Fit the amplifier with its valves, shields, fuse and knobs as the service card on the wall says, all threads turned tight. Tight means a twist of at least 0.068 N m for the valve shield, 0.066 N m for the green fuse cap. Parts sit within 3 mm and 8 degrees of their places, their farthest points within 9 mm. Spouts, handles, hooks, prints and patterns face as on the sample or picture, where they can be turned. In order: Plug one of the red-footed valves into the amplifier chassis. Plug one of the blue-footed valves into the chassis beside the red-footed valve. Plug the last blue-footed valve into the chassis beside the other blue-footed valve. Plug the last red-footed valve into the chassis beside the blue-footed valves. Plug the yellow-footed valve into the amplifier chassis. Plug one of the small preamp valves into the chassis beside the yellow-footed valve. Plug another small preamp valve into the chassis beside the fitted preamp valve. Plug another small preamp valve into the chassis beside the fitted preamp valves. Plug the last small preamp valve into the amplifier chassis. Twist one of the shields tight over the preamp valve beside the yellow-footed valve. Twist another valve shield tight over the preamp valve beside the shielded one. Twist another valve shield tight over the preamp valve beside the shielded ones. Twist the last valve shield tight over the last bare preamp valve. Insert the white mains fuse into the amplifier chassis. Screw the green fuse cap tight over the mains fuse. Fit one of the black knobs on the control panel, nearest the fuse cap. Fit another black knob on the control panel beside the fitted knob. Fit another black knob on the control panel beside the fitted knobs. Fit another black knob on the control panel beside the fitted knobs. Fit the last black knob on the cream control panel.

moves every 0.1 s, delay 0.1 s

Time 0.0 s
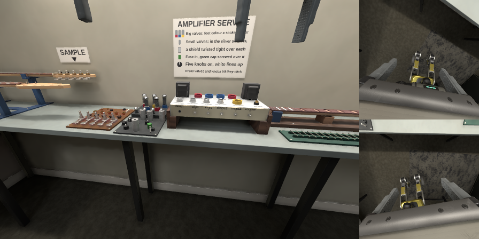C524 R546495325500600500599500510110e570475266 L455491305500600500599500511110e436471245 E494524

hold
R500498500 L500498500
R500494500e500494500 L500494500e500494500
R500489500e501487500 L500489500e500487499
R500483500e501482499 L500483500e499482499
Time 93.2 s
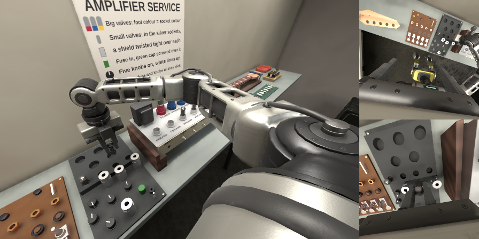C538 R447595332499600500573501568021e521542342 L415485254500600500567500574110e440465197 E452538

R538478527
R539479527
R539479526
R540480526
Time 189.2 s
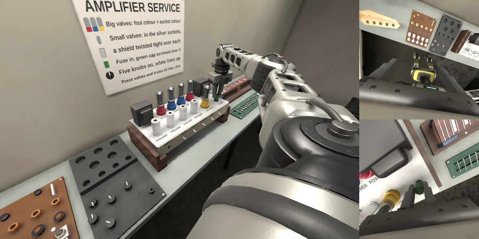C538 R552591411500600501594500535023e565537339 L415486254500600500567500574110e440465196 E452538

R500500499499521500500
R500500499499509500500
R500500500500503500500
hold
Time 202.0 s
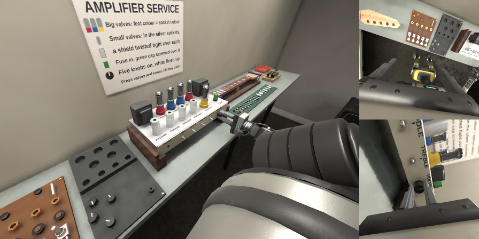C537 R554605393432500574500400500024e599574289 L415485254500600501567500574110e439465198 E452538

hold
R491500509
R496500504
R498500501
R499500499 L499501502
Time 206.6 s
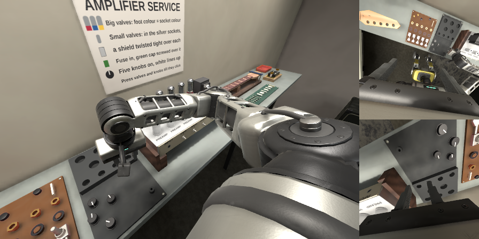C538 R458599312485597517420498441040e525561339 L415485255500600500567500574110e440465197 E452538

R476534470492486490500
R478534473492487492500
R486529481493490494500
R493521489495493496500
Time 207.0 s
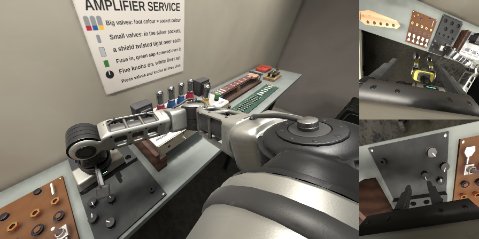C538 R448614300497600503433501426040e512567332 L415485255500600500567500574110e440465197 E452538

R498511496
R499504499499499500500
hold
hold
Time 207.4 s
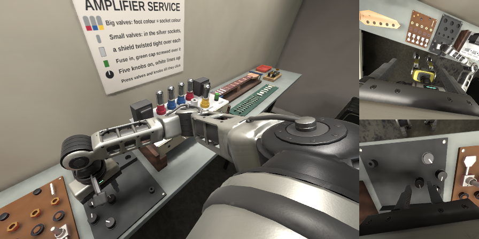C538 R447618298500600500437500423040e511568331 L415485255500600500567500574110e440465197 E452538

hold
hold
R500508500
R500516500
R500516500
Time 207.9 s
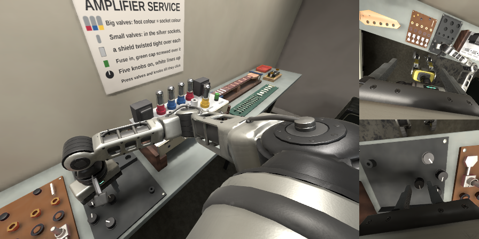C538 R447622298500600500437500423040e511569331 L415485255500600500567500574110e440465197 E452538

R500511500
R500506500
hold
hold
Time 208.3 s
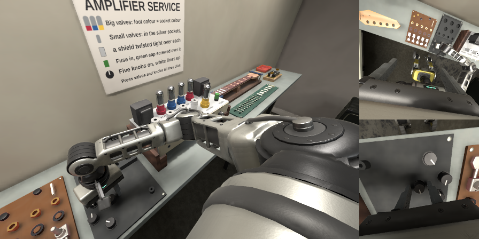C538 R447625298500600500437500423040e512571330 L415485255500600500567500574110e440465197 E452538

R500500500500500500460
hold
hold
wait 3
R499491500501500501500
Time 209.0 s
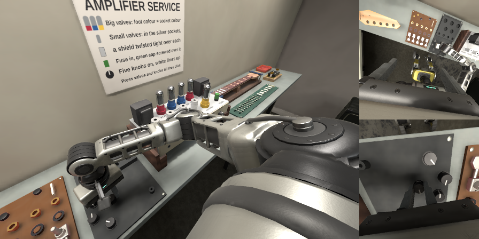C538 R447625298500600500437500423024e512571330 L415485255500600500567500574110e440465197 E452538

R500481501503500502500
R505469510506501505500
R512461519508501507500
R519459528510502509500 L501500500
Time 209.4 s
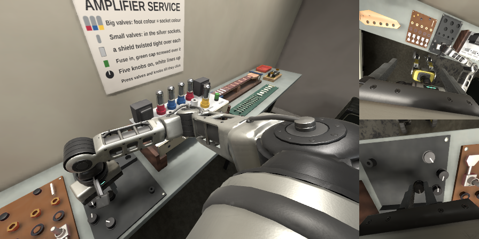C538 R448615301494600506436501423024e515565334 L415485255500600500567500574110e440465197 E452538

R523462532510502510500
R524464534510501509500
R524464535510501509500
R524464535510501509500
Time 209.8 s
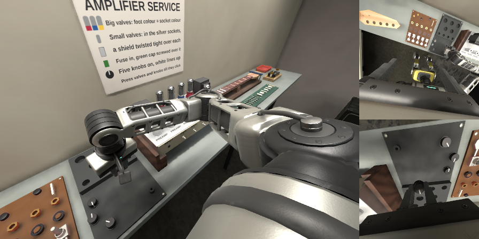C538 R458598315480596521434503425024e532556341 L415485254500600500567500574110e440465197 E452538

R524465535510501510500
R524465536511501510500
R525465537511502510500
R525468538510502510500
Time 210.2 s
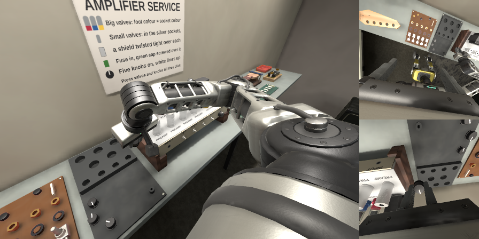C538 R468582331466587536432505427024e553547342 L415485254500600500567500574110e440465197 E452538

R526472540510501510500
R528481543510501510500
R531490544510501510500
R535496541510501511500
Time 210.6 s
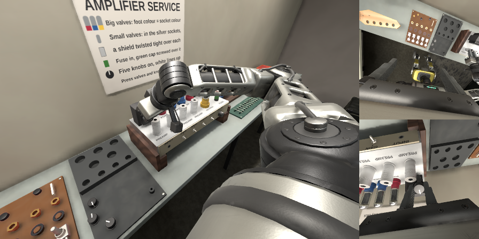C538 R480572348455575549430505429024e579538332 L415485254500600500567500574110e440465197 E452538

R540499537510501511500
R544501530510501510500
R547503523510501510500e537472450
R548507513510501511500e532486449
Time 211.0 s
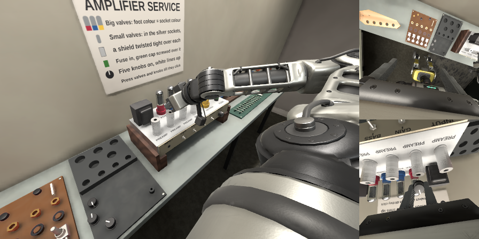C538 R498572363446559560428505430024e599524312 L415485254500600500567500574110e440465197 E452538

R548512505509501511500e528503449
R544518501508500510500
R539522501508500509500
R538525501509500508500
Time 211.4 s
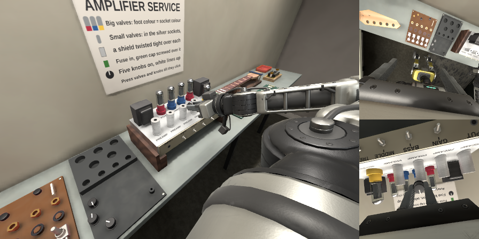C538 R518578366438540568427503432024e610533290 L415485254500600500567500574110e440465197 E452538

R539528502509500509500
R534526501507500508500
R524520500505500506500
R517514501504500504500
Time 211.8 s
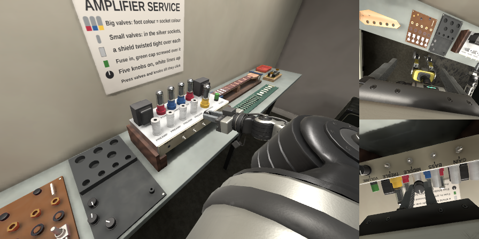C538 R534589366435524572426502432024e609557269 L415485254500600500567500574110e440465197 E452538

R514512501503499503500e495515489
R514510501503500504500e499502497
R516510502504500504500e500500499
R524516504506500506500e497507499
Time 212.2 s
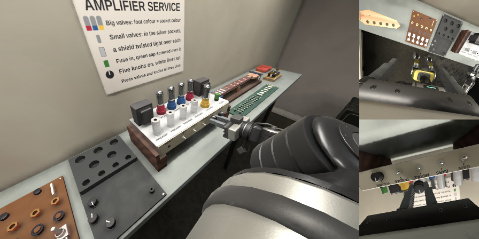C538 R540594367433516573426500432024e608561266 L415485254500600500567500574110e440465197 E452538

R533524507508501508500e494516502
R527523511507501508500
R514516513505500505500
R503508510502500502500
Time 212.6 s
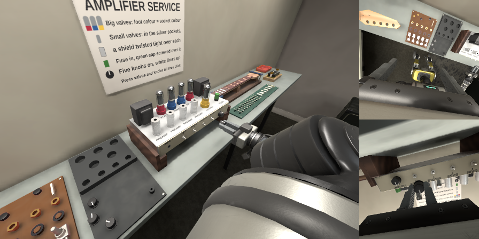C538 R551603370433502574426499433024e605568269 L415485254500600500567500574110e440465197 E452538

R498503506501500501500
hold
hold
hold
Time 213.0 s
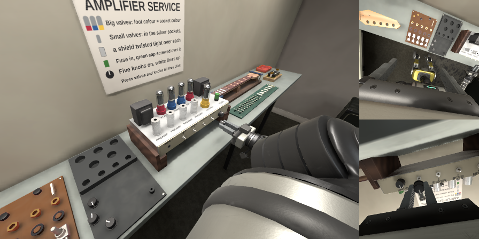C538 R551604373433500574426500433024e604570271 L415485254500600500567500574110e440465197 E452538

R494500505499500499500
R489500511
R487500514
R489501513
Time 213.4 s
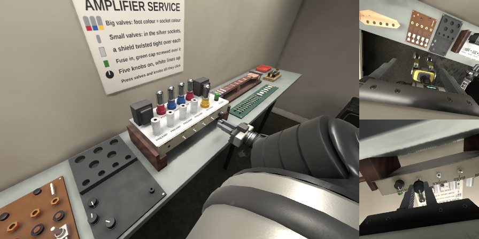C538 R548604376432501574426500432024e603571274 L415485254500600500567500574110e440465197 E452538

R492500509
R496500505
R498500502
R499499500
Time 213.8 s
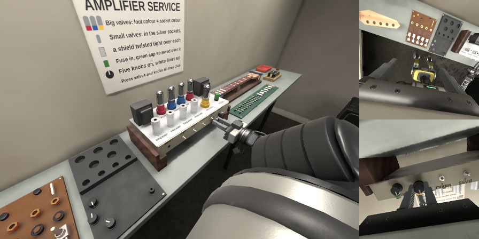C538 R545604379433501574426500433024e602572277 L415485254500600500567500574110e440465197 E452538

R499499499
R499500499
R499502500
R500502501
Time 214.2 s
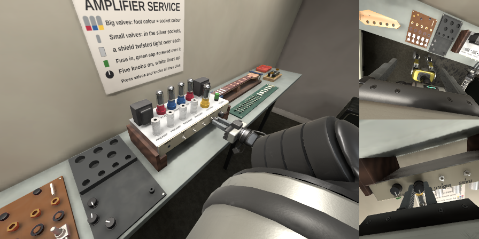C538 R545604379433501574426500433024e602573276 L415485254500600500567500574110e440465197 E452538

hold
R501499502
R499499502
hold
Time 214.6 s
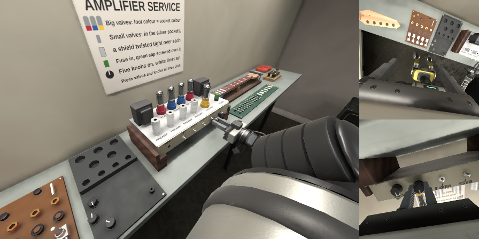C538 R545604379432501574426500432024e602572277 L415485254500600500567500574110e440465197 E452538

R498500500
R499500500
hold
hold
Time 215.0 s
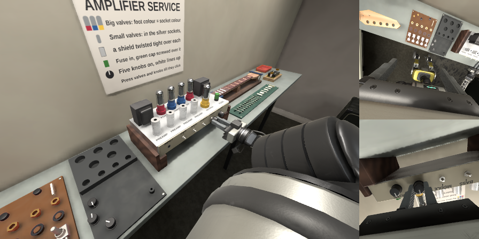C538 R545604380433501574426500433024e602573277 L415485254500600500567500574110e440465197 E452538

R498500502
R496500505
R494500507
R493500508
R491500510
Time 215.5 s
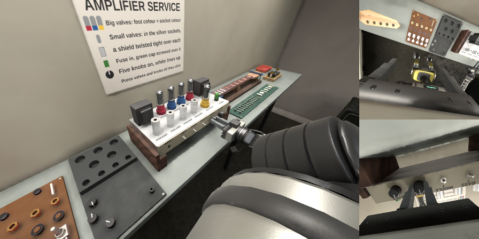C538 R543604381432500574426500432024e601574279 L415485254500600500567500574110e440465197 E452538

R488500513e493507510
R487500514e493508509
R487500514e494507509
Re495505510
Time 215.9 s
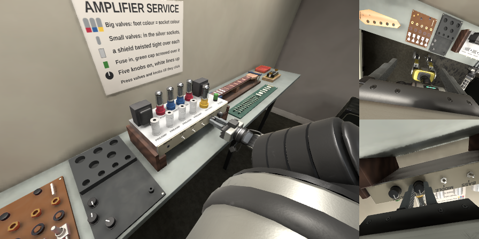C537 R542605383432500574426500432024e599576280 L415485254500600501567500574110e440465198 E452538

hold
R487500513
R491500509
R496500503
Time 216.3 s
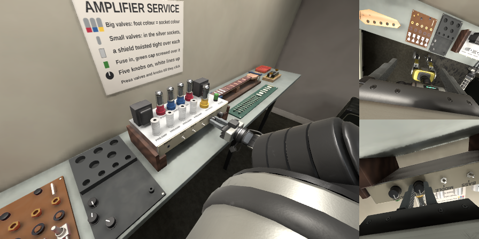C537 R543605382432500574426500432024e600575279 L415485254500600501567500574110e440465197 E452538

R499500501
R500500499
hold
R500500499
L500500500
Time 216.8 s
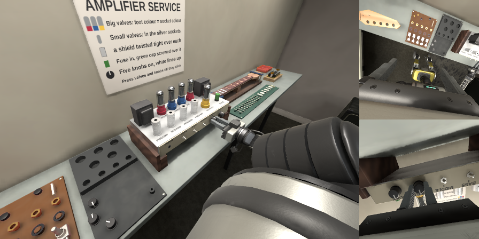C538 R543604381433500574426500433024e601575277 L415485254500600500567500574110e440465196 E452538

hold
R501500499499500500510
R500500499
hold
hold
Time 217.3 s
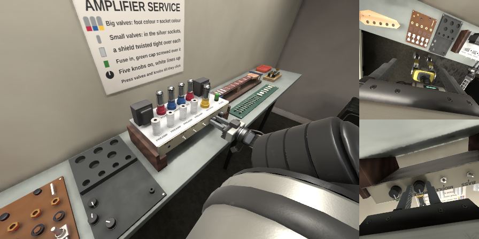C538 R543604381432501574426499432034e601575278 L415485255500600500567500574110e440465197 E452538

hold
hold
R506500493
R512499486500500499500
R513498482499500497500
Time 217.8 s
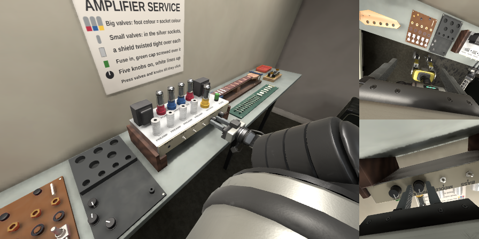C538 R545604379433501574426499433034e602573274 L415485255500600500567500574110e440465197 E452538

R508495481498499494500
R491486483496499491500
R474476486494500489506
R462471489494499488500
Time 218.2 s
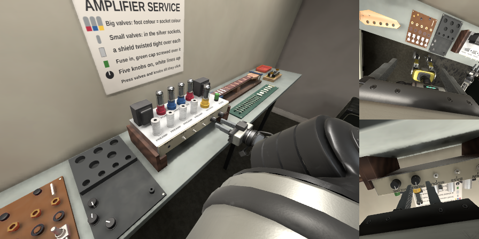C538 R544600371433512573427504432034e607563270 L415485255500600500567500574110e440465197 E452538

R458470492494499487500
R456470494494499486500
R456471494493498486500
R456472494493498487500e496456551
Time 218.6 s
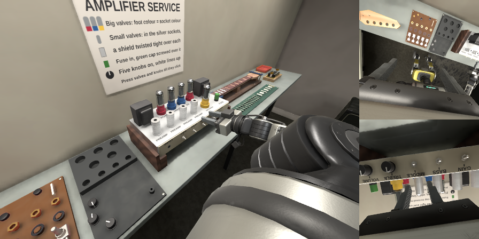C538 R524585368437535569430513429040e610546283 L415485255500600500567500574110e440465197 E452538

R456472495494498487500e489463552
R455474495494498487500e481472554 Le500500501
R452478493493497487500e473484555
R451485488493497487500e465497555
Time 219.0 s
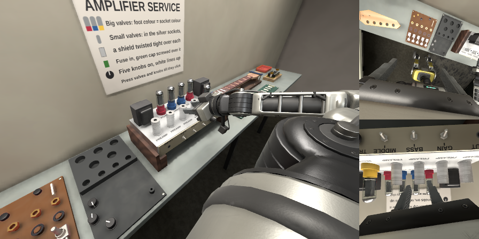C538 R506575365442551563435518426040e603534307 L415485255500600500567500574110e440465197 E452538

R452492481493497487500e459504555
R455498473493497487500
R458501467493496488500
R463505460493496488500
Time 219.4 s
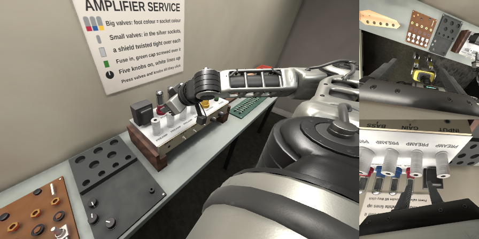C538 R486573356450568554443521421040e583535330 L415485255500600500567500574110e440465197 E452538

R467509456492496488500
R473515454492496488500
R477520453492495488500
R480526453492495488500
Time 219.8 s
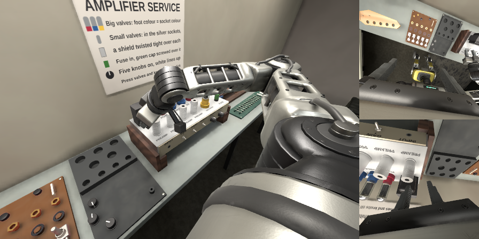C538 R473578336461582542452521415040e558537342 L415485255500600500567500574110e440465197 E452538

R482529454492495488500e443506509
R483530454491495489500
R484530454491495489500
R484531454491494489500
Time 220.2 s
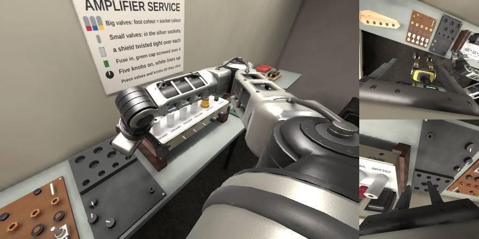C538 R465590316474592529462518409040e534541344 L415485255500600500567500574110e440465197 E452538

R484531455491494489500
R484531455490494490500
R484532456490495490500
R485533458490495490500
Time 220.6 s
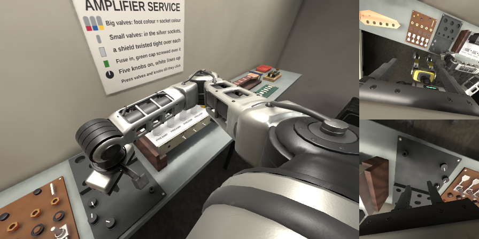C538 R458604296488598514473510404040e513549339 L415485255500600500567500574110e440465197 E452538

R487533462491494491500
R492528473493495494500
R496521486495497497500
R498511495497499499500
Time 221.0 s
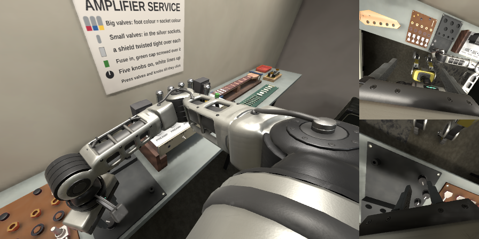C538 R453617282499600501480501402040e504557333 L415485255500600500567500574110e440465197 E452538

hold
R500500500500500500500
hold
R500501500
R500508501
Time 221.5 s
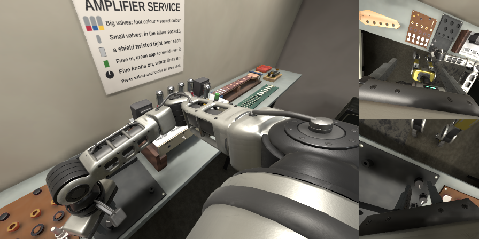C538 R453619282500600500481500402040e504558332 L415485255500600500567500574110e440465197 E452538

R500515501
R500516501
R499512500
hold
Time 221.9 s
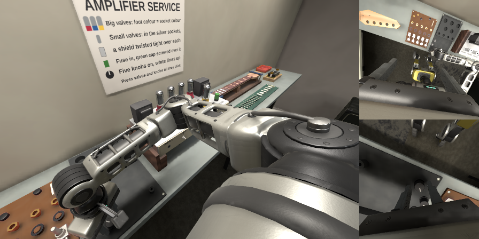C538 R453624282500600500481500402040e504560332 L415485255500600500567500574110e440465197 E452538

R500501500
R500500500500500500460
hold
hold
